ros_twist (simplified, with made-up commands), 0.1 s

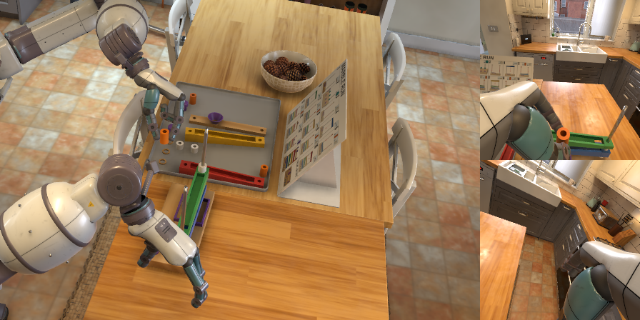R 777 -553 288, 0 0 -100, 87 -50 0, 119, tips 21 -14 152, 30 130 154, 6 130 155. L 710 -92 285, 9 -56 -82, -99 -16 0, 7, tips 21 -37 153, 24 -74 155, 9 -55 79. Base. Camera 816 -1384 1345, 6 75 -65, 99 3 12

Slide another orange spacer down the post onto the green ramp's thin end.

right_twist: {linear: {x: 0.000, y: 0.000, z: 0.000}, angular: {x: 0.00, y: 0.00, z: 0.00}}
right_gripper: {position: 0.119}
right_thumb: {thumb_x: 0.000, thumb_y: 0.000, thumb_z: 0.000}
right_index: {index_x: 0.000, index_y: 0.000, index_z: 0.000}
right_middle: {middle_x: 0.000, middle_y: 0.000, middle_z: 0.000}
left_twist: {linear: {x: -0.013, y: -0.227, z: 0.074}, angular: {x: -0.01, y: 0.00, z: 0.10}}
left_gripper: {position: 0.000}
left_thumb: {thumb_x: 0.000, thumb_y: 0.000, thumb_z: 0.000}
left_index: {index_x: 0.000, index_y: 0.000, index_z: 0.000}
left_middle: {middle_x: 0.000, middle_y: 0.000, middle_z: 0.000}
cmd_vel: {linear: {x: 0.000, y: 0.000}, angular: {z: 0.00}}
